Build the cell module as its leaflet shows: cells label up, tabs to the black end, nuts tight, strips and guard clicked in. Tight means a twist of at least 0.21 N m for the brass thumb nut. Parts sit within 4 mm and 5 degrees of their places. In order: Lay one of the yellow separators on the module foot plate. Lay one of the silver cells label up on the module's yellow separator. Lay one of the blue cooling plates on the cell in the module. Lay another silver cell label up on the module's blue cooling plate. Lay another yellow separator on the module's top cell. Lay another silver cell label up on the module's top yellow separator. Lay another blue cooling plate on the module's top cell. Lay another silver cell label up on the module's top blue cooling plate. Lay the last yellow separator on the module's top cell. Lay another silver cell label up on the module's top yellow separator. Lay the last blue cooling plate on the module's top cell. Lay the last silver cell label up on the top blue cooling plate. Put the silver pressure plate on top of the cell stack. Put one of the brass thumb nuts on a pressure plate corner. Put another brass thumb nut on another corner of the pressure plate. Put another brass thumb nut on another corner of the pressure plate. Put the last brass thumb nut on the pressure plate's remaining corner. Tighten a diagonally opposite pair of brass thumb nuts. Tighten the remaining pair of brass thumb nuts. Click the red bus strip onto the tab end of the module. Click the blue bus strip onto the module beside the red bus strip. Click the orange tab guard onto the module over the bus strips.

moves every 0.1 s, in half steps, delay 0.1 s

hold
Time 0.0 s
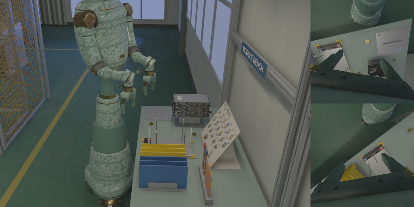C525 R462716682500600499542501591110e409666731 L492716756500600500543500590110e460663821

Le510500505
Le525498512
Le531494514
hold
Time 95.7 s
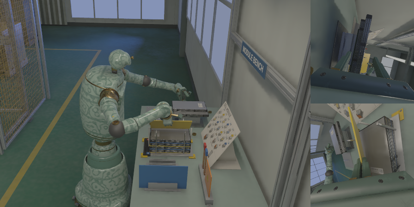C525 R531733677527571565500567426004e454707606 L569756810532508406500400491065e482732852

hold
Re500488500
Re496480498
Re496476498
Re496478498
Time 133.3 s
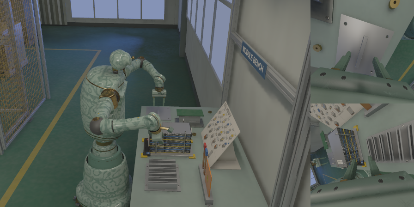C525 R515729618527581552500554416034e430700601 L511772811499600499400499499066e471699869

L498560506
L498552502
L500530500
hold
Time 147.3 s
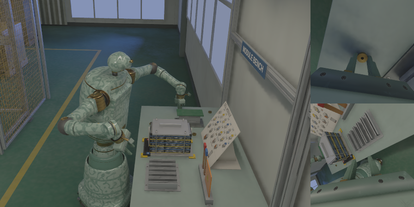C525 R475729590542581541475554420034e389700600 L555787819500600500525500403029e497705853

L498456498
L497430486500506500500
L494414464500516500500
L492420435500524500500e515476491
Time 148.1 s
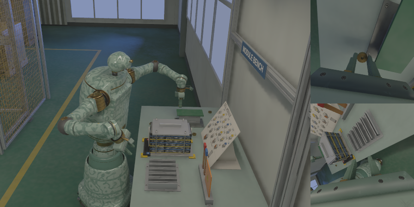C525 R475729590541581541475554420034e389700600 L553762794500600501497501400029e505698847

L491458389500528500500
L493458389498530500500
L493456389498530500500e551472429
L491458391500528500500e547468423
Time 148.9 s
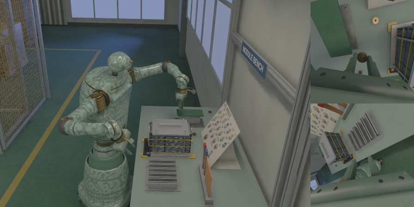C525 R475729590542581541475554420034e389700600 L550744745500600501454501411029e526687813

L493462393498526500500
L491472395498522500500
L493482399498518498500
L494492407498514498500
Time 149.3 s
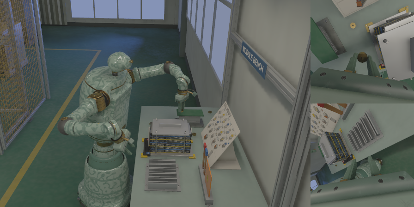C525 R475729590542581541475554420034e389700600 L549738721500600501439500420029e529682791

L495500420500510500500
L496502444500506500500
L500502476
hold
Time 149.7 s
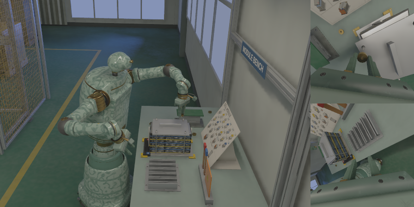C525 R475729590542581541475554420034e389700600 L548738708500600501435500424029e528682778

hold
hold
hold
hold
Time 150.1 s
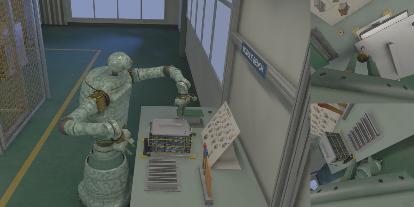C525 R475729590542581541475554420034e389700600 L548738709500600500435500424029e528683778

hold
L502500502
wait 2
L498498500
L500498498
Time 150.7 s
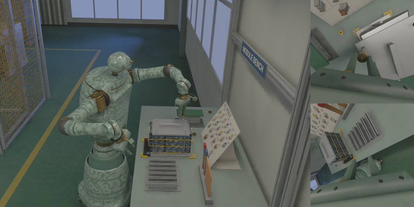C525 R475729590542581541475554420034e389700600 L549738709500600500435500424029e528683778

L507502492
L515506489498500500500
L513508489
L507508492
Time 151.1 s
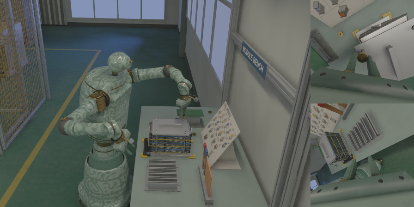C525 R475729590542581541475554420034e389700600 L551740707499600500435499424029e528684776

L502508498
L500510500
L500512502
L500512502
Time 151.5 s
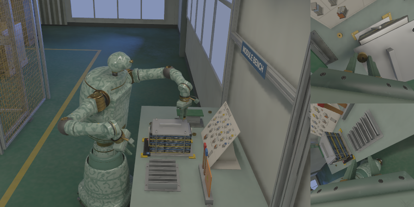C525 R475729590542581541475554420034e389700600 L552742706500600500435500424029e529685775

L500512502
L498510500
L498506500
hold
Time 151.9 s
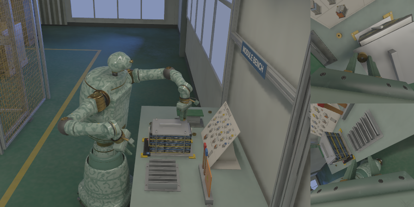C525 R475729590542581541475554420034e389700600 L552744706500600500435500424029e529686775

hold
L498502500500500500521
hold
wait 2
L502484504
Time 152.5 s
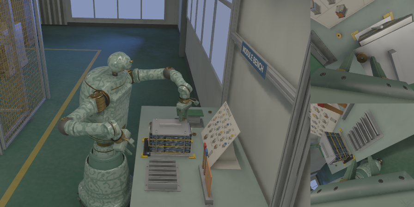C525 R475729590542581541475554420034e389700600 L551745706500600500435500424050e529687775

L503460508500498500500
L518454531498492496500
L540472567495484492500
L554492590493480490500
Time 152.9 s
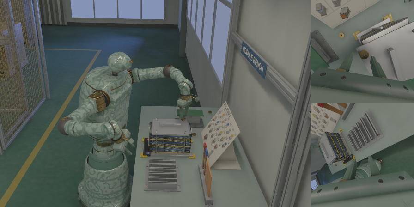C525 R474729590542581541475554420034e389700600 L555737711502600499439500421050e529683783

L558506598493476490500
L560514596493476488500
L558522594495476488500
L558528594495476488500
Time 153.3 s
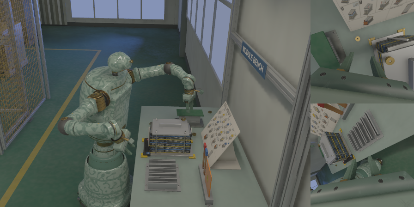C525 R475729590542581541475554420034e389700600 L567739732512599494454500411050e528686803

L558532594495476488500
L558534596497478488500
L558530596497478486500
L558530594497476486500
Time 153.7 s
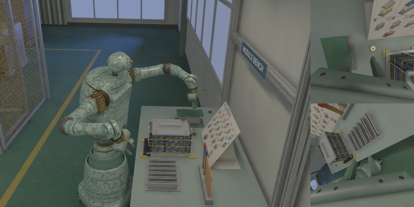C525 R475729590542581541475554420034e389700600 L580747754522597494470501405050e525691818

L558530594497476486500
L558532596497476486500
L558530596499476486500
L556530596499476486500
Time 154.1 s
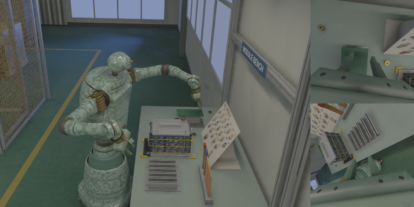C525 R475729590542581541475554420034e389700600 L593754775533594497488500401050e521697827

L556530596501478484500
L558530596501478484500
L558530596501476486500
L558530596501476486500
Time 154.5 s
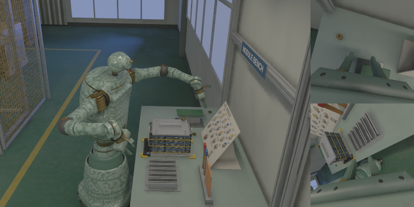C525 R475729590542581541475554420034e389700600 L605761796543590503506501400050e519702830

L558528596501476484500
L551536585501480486500
L540550567501486490500
L527558542501490492500
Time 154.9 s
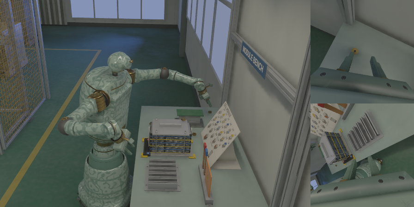C525 R475729590542581541475554420034e389700600 L617769816550586511522500402050e521709826

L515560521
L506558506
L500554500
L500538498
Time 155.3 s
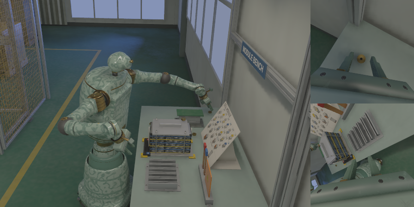C525 R475729590542581541475554420034e389700600 L620782821551585513525500403050e522716821

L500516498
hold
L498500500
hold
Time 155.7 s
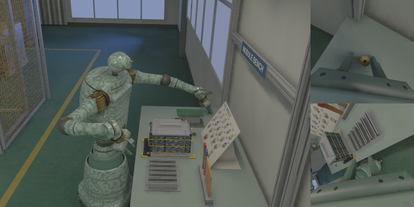C525 R475729590542581541475554420034e389700600 L620786821552585513525500403050e522718820

L498500494
L497498484
L497498484
L499498492
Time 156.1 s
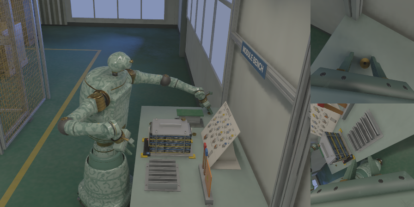C525 R475729590542581541475554420034e389700600 L619786818551585513525500403050e522717820

hold
hold
hold
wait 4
L500500498500500500460
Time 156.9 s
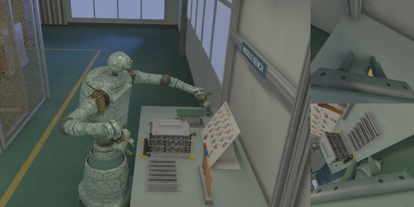C525 R475729590542581541475554420034e389700600 L619786818551585513525500403050e522717820

L500500498500500500460
L498498500500500500468
L498498502
hold
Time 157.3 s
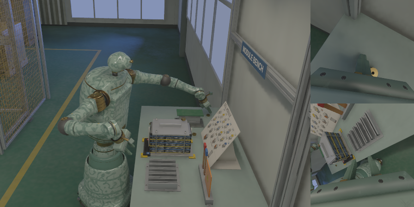C525 R475729590542581541475554420034e389700600 L619786818551585513525500403000e522717820

hold
L500484500
L498456500
L491432485500506500500
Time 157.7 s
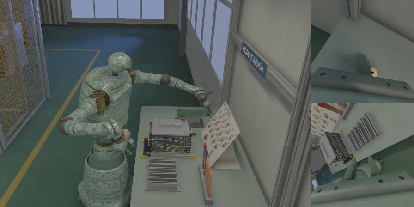C525 R475729590542581541475554420034e389700600 L619782818551585513525500403000e522715822

L481418461500516500500
L468422436500526500500
L458442413500530500500e486462531
L450456399500530502500
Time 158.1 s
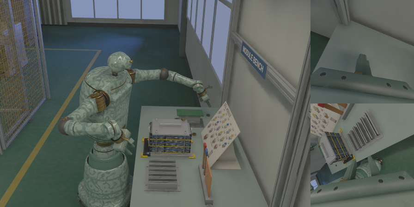C525 R475729590542581541475554420034e389700600 L613766804554584505508500400000e518706831

L449460394500530502500
L449462394500530502500
L451462395498532502500
L451460395498532502500
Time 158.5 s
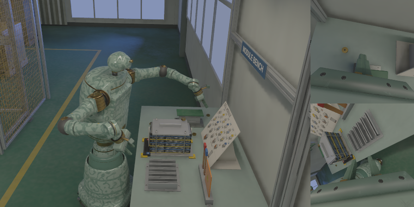C525 R475729590541581541475554420034e389700600 L603757781553585492486500401000e518702832

L449462394500530502500
L449460394500532500500
L447460392498532500500e516478473
L449460394498530500500
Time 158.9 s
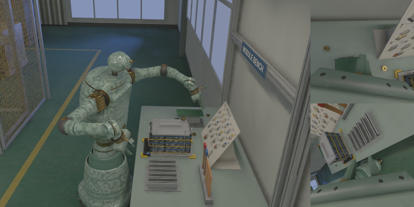C525 R475729590542581541475554420034e389700600 L592749758550585480463500407000e521698827

L449460396500530502500
L449460396500530502500
L449464396500530500500
L450468401498526500500
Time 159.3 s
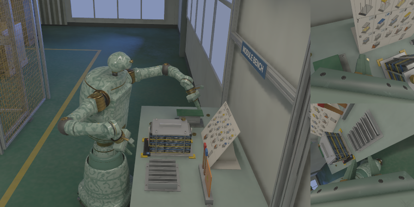C525 R475729590542581541475554420034e389700600 L581740735544585470443500418000e525694817

L452474405498522500500
L454482409500520500500
L456486411500516500500
L457492415500512500500
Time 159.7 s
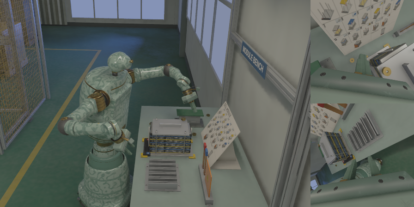C525 R475729590542581541475554420034e389700600 L571736714539585464432500427000e529691804

L459498419500510500500e506488438
L461500421498508500500
L461500423498506500500
L461502423500506500500
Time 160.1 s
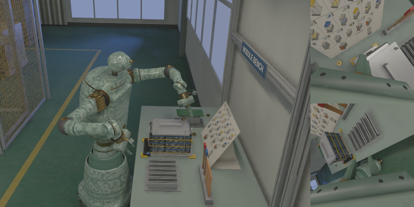C525 R475729590542581541475554420034e389700600 L563736696536585461427500431000e530690789

L459502421500506500500
L459502421498506500500
L461502421498508500500
L463500425500508500500
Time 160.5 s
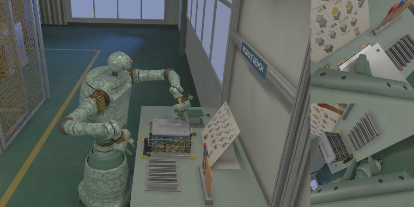C525 R475729590542581541475554420034e389700600 L554737678534585459424499435000e529690773

L466500434500506498500
L475500452
L489500479
hold
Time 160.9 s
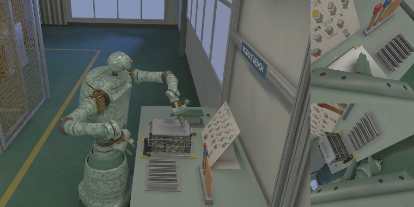C525 R475729590542581541475554420034e389700600 L549737668533585459422500437000e526690763

hold
hold
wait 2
L498500504
hold
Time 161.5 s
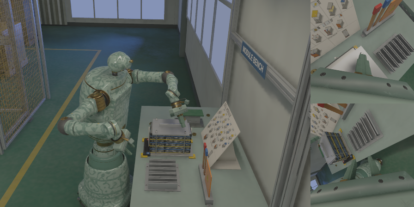C525 R475729590542581541475554420034e389700600 L549737668533585458422500437000e526690764

hold
hold
L514498529500494502540
L530496562502486502540
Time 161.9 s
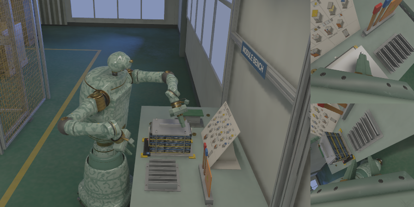C525 R474729590542581541475554420034e389700600 L550737671534585459423500436013e527690766

L542494589502480502537
L551494604502476502500
L555496612502474502500
L555496614502474502500
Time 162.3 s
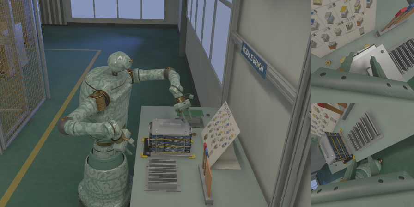C525 R475729590542581541475554420034e389700600 L561736692539586466435499424050e530688783

L555498614504472504500
L553498612504472504500
L553504612502472502500
L555512614502472502500
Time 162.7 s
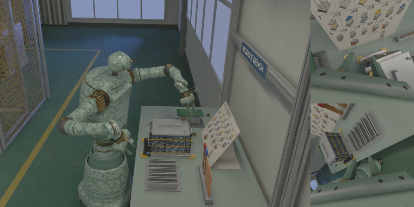C525 R475729590542581541475554420034e389700600 L572736717543587476453499412050e529688800

L553524612504474504500
L553530610504474504500
L551536606502472502500
L549540603502472502500
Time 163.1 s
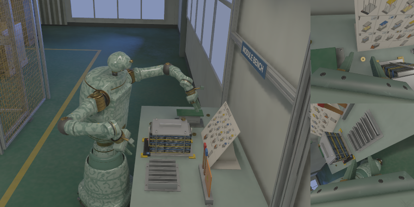C525 R475729590542581541475554420034e389700600 L584743741545588486472499404050e526692814

L549542605502474502500
L549544605502474502500
L549542603502474502500
L549542603502474504500
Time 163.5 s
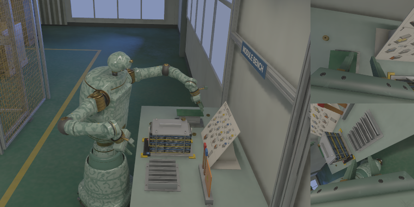C525 R475729590542581541475554420034e389700600 L595753765544590496492500400050e523697822

L549542603500472504500
L549542603500472502500e495516510
L547542603500474502500e500514502
L548542599500474502500
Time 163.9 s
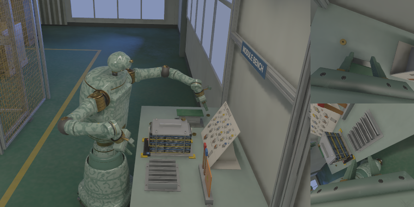C525 R475729590542581541475554420034e389700600 L605763788541591505512500401050e522701824

L540552587502478502500
L534560568502484500500
L521562543500490498500
L509562519500496498500
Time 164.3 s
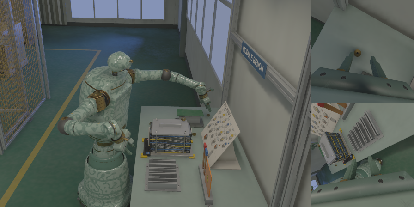C525 R475729590542581541475554420034e389700600 L613775804539591510525500403050e524708820

L504560504
L500552498
L500530498
L500508498500500500500
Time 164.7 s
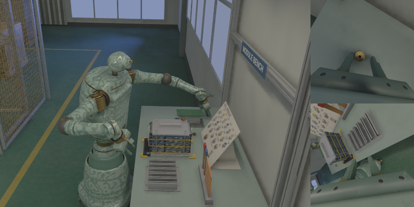C525 R475729590542581541475554420034e389700600 L613786804539591511525500403050e524714816

hold
L498498500
hold
L500498502
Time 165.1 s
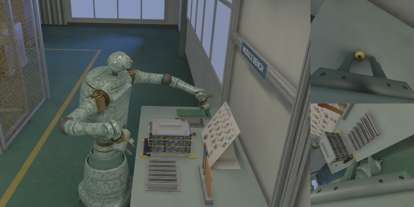C525 R475729590542581541475554420034e389700600 L613786804539591511526501403050e524714816

L501498508
L503498514
L501498512
hold
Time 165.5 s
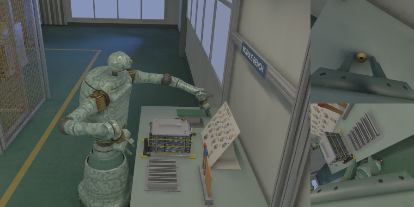C525 R475729590542581541475554420034e389700600 L613786806539591511525501403050e524715816

hold
hold
L500500500500500500460
L500500500500500500460
L500498500500500500462
